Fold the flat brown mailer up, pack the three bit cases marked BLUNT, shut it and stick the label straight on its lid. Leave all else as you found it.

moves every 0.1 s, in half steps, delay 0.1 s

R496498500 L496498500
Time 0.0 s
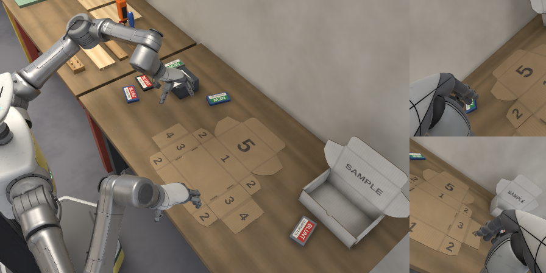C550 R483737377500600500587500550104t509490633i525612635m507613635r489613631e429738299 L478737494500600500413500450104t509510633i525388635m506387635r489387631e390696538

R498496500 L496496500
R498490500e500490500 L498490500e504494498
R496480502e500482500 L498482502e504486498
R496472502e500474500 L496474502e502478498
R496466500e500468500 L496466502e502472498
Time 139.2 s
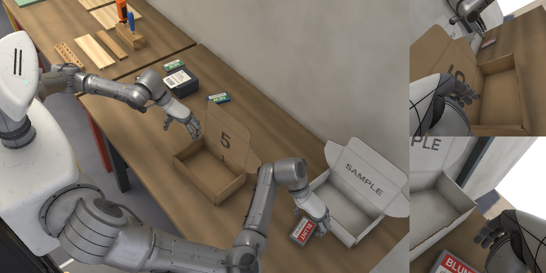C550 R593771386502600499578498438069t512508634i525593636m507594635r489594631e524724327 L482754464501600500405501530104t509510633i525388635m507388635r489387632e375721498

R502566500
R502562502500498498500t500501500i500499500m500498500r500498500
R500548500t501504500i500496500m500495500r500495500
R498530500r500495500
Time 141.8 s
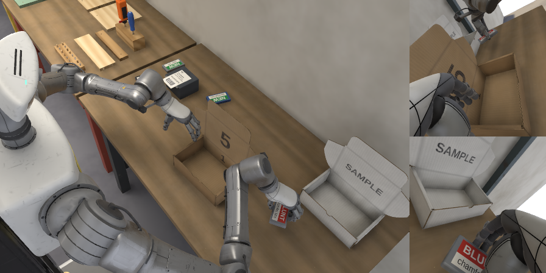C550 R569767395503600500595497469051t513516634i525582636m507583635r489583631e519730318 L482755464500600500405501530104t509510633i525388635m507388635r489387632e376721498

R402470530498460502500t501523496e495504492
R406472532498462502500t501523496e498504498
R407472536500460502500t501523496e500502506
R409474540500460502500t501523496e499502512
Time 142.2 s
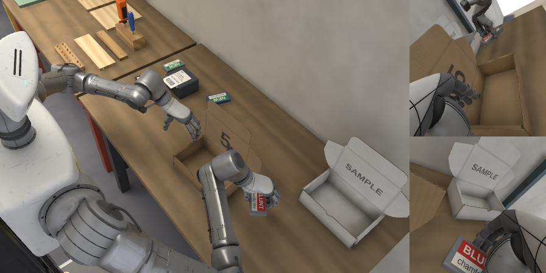C550 R549761402504600500600496497051t513516634i525582636m507583635r489583631e518730315 L482755464500600500405501530104t509510633i525388635m507388635r489387632e376721498

R411478544500460502500t501523496e501500520
R415484550500460502500t501523496e502502528
R416490555500460502500t501523496e502502536
R420494563500460502500t501523496e499502546
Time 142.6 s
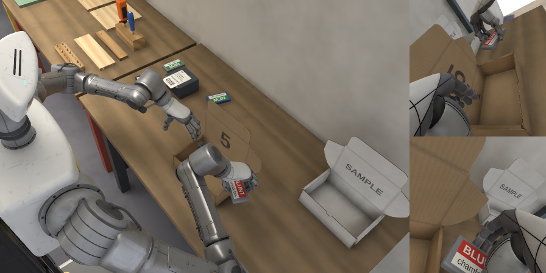C550 R530757412503600501596497526051t513516634i525582636m507583635r489583631e518731319 L482755464500600500405501530104t509510633i525388635m507388635r489387632e376721498

R423502571500460502500t501523496e499502552
R429508579502460502500t501523496e496500558
R434518584502462502500t501523496e494500562
R442530584500466500500t501523496e490500561
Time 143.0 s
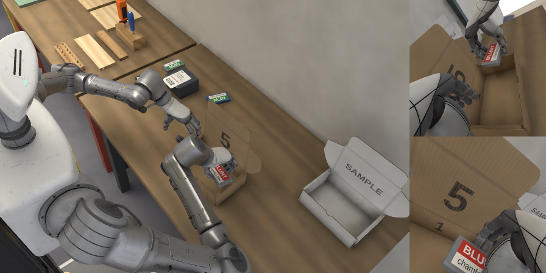C550 R515758428503600501585497553051t513516634i525582636m507583635r489583631e518731330 L482754464500600500405501530104t509510633i525388635m507388635r489387632e376721498

R451544579500470500500t501523496e486504553
R473562552502482502500t501523496e482512527
R492578526t501523496e480520503
R503590508t501523496e479524491
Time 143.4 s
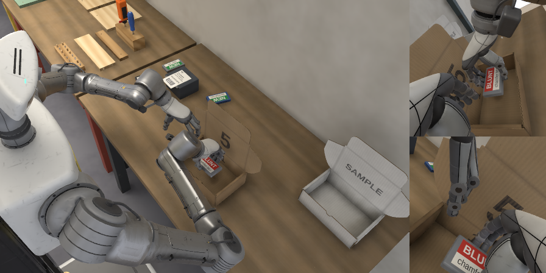C550 R507770443502600500574498567051t513516634i525582636m507583635r489583631e515732341 L482755464501600500405501530104t509510633i525388635m507388635r489387632e376721498

R506586502t501523496
R504566498502500500500t501523496
R502542498t501518497i500491498m499494499r500498500
R500522498t500506500i500497500m500498500r500499500
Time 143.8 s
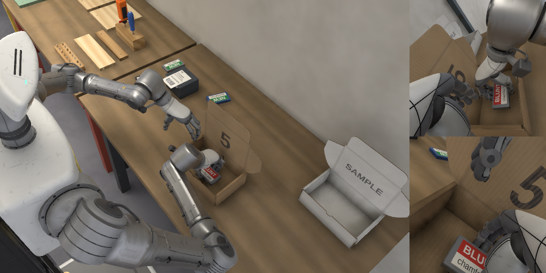C550 R508786444502600501574498567051t513516634i525582636m507583635r489583631e510737339 L482755464501600500405501530104t509510633i525388635m507388635r489387632e376721498

Rt500499500i500501500m500501500r500501500
R500500496
Ri500501500m500501500r500501500 L500498498
Rt500499500i500501500m500501500r500501500
Rt500497500i500503500m500503500r500503500
Rt499494500i500508500m500507500r500507500
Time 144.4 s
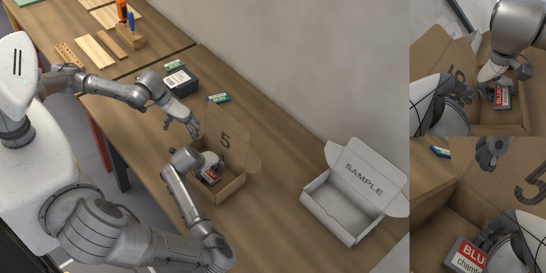C550 R508788444502600501574498567055t513514634i525585636m507585635r489585631e509738339 L482754464501600500405501530104t509510633i525388635m507388635r489387632e376721498

Rt499492500i500508500m500507500r500508500
Rt499492500
hold
hold
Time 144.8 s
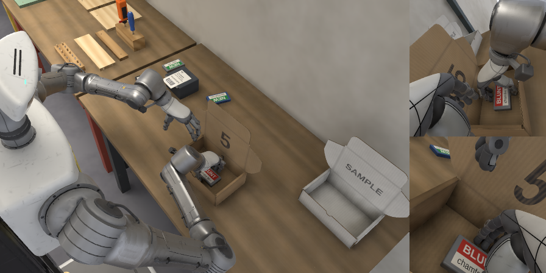C550 R508788444502600501574498567068t512508634i525592636m507592635r489592631e509738339 L482754464501600500405501530104t509510633i525388635m507388635r489387632e376721498

Rt500498499
Rt500499499
hold
Rt500501500
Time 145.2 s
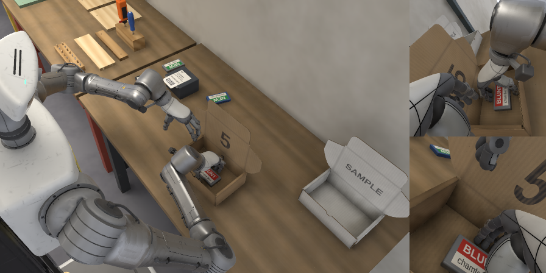C550 R508788444502600501574498567071t511505634i525593636m507592635r489593631e509738339 L482754464501600500405501530104t509510633i525388635m507388635r489387632e376721498

Rt500502501
Rt500503501
Rt500506501i500498500m500499500
Rt501513500i500495500m500497500
Rt501520498i499490499m500495499
R500494496t500500499i500502500m500502500 L494500504t501496501i500505501m500501500r500501500
R507466482t499493500 L466506530500492500500t501493501i500508501m500505500r500505500
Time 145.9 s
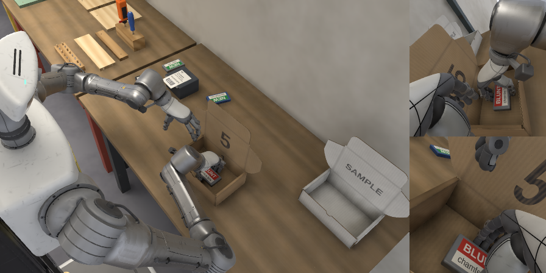C550 R508787443502600501574498567055t513518634i525588635m507589635r489593631e509738339 L482755465501600500405501530104t509509633i525389635m507388635r489387632e375720498

R514436467t498489500i500506500e532476474 L436512560500484500500t502490501i500511501m500508500r500508500
R517422459t499496500i500502500e538468470 L423514577500480500500t502490500i500511500m500510500r500510500
R519418457e536468470 L424514583500480500500t502490500i500510500m500511500r500511500
R519420457t500501500e532470472 L428516585500480500500t501492500i500504500m500511500r500511500
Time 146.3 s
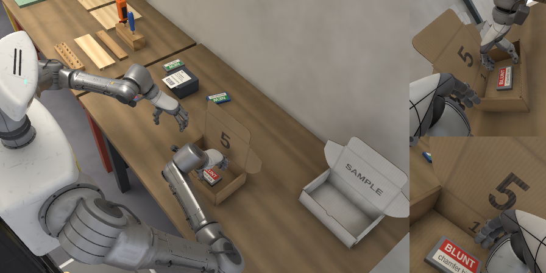C550 R511772436502600502574497567069t512508634i525593636m507593635r489593631e516732332 L467758480501600499401501517079t511496634i525403636m507399635r489399631e356716499

R519422457e532468474 L432516586502480500500t501497500i500503500m500505500r500504500
R519420457 L436516588502480500500t500501500i500500499m500499500r500503500
R519424461 L436516588502480500500t500495500i500504500m500500499
R512452475 L438514590502480500500t500500499i500501500m500502500r500501500
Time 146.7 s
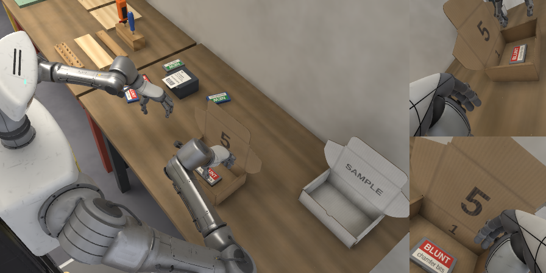C550 R516756427502600502574497567068t512509634i525593636m507593635r489593631e522726326 L453761500501600500400501502072t511493634i525406635m506403635r489405631e340708498

R503482488 L438514592500480500500t500497500i500503500m500502500r500501500
L440516592500480500500t500501500i500499500m500502500
L440516592502480500500i500499500m500501500
L442514592502480500500
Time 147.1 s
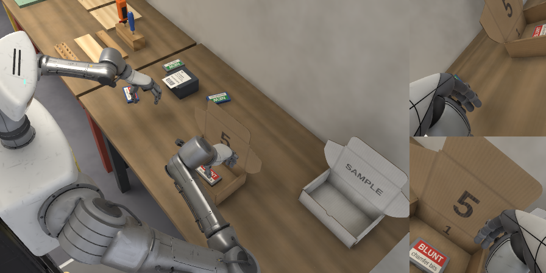C550 R516754426502600502574498567068t512509634i525593636m507593635r489593631e523725325 L442765518502600499401502489069t512491634i525407635m506406635r489405631e332703497

L442512592502478500500
L440514590502478500500
L440514590502480500500
L440514590502480500500
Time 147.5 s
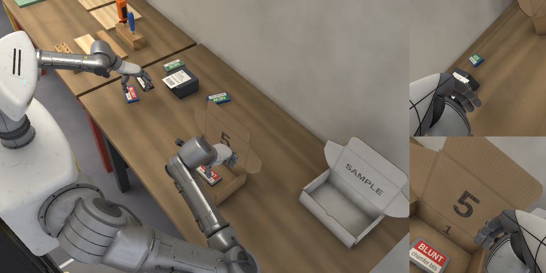C550 R516754426502600502574498567068t512509634i525593636m507593635r489593631e523725325 L429768538502600500404502474069t512492634i525406635m506406635r489406631e327698496

L442512584502482500500
L463508550502488500500
L487500515
hold
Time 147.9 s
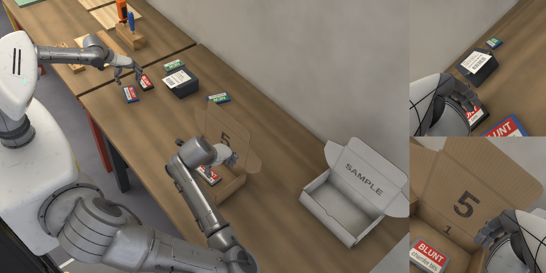C550 R516754426502600501574498567068t512509634i525593636m507593635r489593631e523725325 L420771553503600500407502463069t512492634i525406635m506406635r489406631e326695497

hold
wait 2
R500498498
R502498496 L502496496
hold
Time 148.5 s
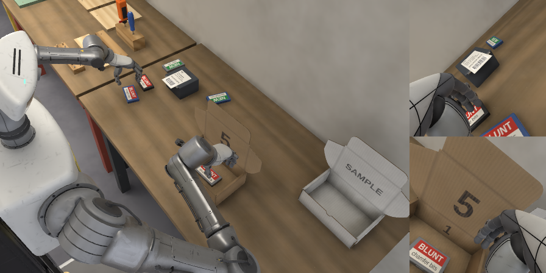C550 R516754426502600501574498567068t512509634i525593636m507593635r489593631e523725325 L420771553502600501407502463069t512492634i525406635m506406635r489406631e326695496

hold
hold
L505528480
L508558464498498502500
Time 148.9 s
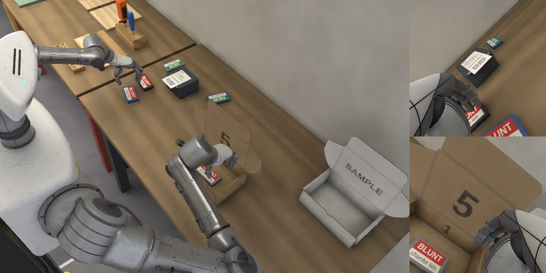C550 R516754426502600501574498567068t512509634i525593636m507593635r489593631e523725325 L420771553502600501407503463069t512492634i525406635m506406635r489406631e326697496

L506568468
L503560482t500499500i500502500m500502500r500501500
L501546492t501496500i500505500m500505500r500505500
L498530496i500505500
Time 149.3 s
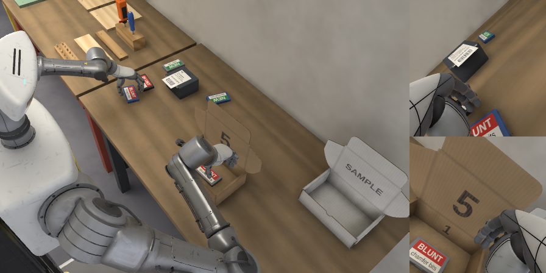C550 R516754426502600501574498567068t512509634i525593636m507593635r489593631e523725325 L422784548501600500407501463069t512492634i525407635m506407635r489406631e328705494

L498514498t501496500i500505500m500505500r500505500
Lt501496500i500505500m500505500r500505500
Lt501496500i500505500m500505500r500505500
Lt501496500i500505500m500505500r500505500
